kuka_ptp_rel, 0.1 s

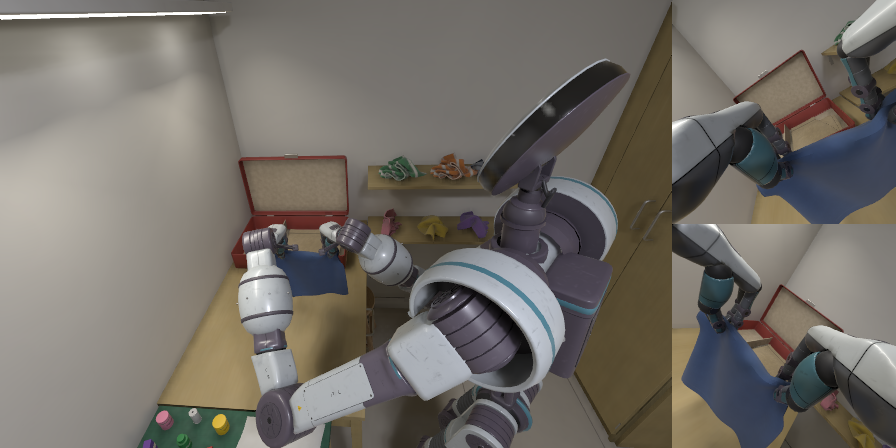R joints 36 1 -42 122 -31 -113 44, 592 22 334, 29 -11 -95, 88 -35 31, 3, tips 22 40 154, 30 63 155, 5 64 155. L joints 42 33 -22 107 56 -69 -8, 717 140 333, 23 -20 -95, -71 64 -30, 3, tips 20 -40 153, 32 -63 155, 6 -64 155. Torso joints 569. Base. Camera -101 600 1056, 62 -55 -56, -69 -72 -6

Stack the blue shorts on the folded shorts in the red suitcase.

R: PTP_REL {A1 0.29, A2 -0.06, A3 0.21, A4 -0.02, A5 0.25, A6 -0.30, A7 -0.24}
R: GRIP(0.0)
L: PTP_REL {A1 0.36, A2 -0.13, A3 -0.11, A4 -0.18, A5 0.04, A6 -0.29, A7 0.16}
L: GRIP(0.0)
